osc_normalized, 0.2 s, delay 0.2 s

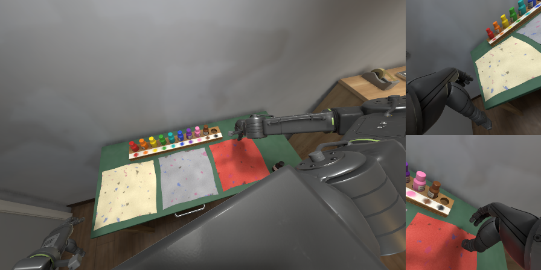R 389 -368 938, 0 0 -100, 87 -49 0, 39, tips 12 14 105, 20 65 105, 5 65 105, -8 34 55, -18 33 50. L 299 301 938, 0 0 -100, -100 0 0, 81, tips 13 10 103, 18 -89 104, 3 -90 105, -11 -90 102, -24 -88 86. Base. Head -28 55. Camera 115 -34 1501, 51 -27 -82, -47 -88 0

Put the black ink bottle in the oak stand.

[-0.245, -0.146, 0.003, -0.001, -0.006, -0.138, 0.02, 0.000, 0.000, 0.000, 0.000, 0.000, 0.000, 0.000, 0.000, 0.000, 0.000, 0.000, 0.000, 0.000, 0.000, 0.000, 0.000, 0.000, 0.000, 0.000, 0.000, 0.000, -1.00, 0.000, 0.000, 0.000, 0.000, 0.000, 0.000, 0.000, 0.000, 0.000, 0.000, 0.000, 0.000, 0.000, 0.000, 0.000, 0.000, 0.000, 0.000, 0.000, 0.000]
